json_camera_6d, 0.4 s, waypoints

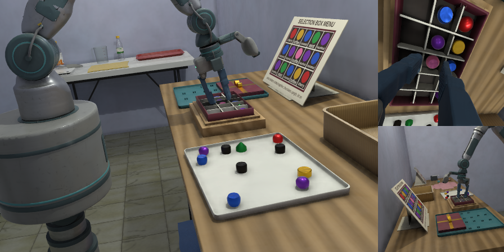R 119 -96 1129, 33 87 35, 93 -36 1, 36. Base. Camera 376, -11 -94 -33
{"arm": {"position": [0.119, -0.096, 1.129], "rotation": [-0.132, -0.325, 0.937, 0.933, -0.359, 0.008], "gripper": 0.036}, "base": [0.000, 0.000, 0.000]}

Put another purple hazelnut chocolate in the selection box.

{"arm": {"position": [0.119, -0.096, 1.129], "rotation": [-0.132, -0.325, 0.936, 0.933, -0.359, 0.008], "gripper": 0.028}, "base": [0.000, 0.000, 0.000]}
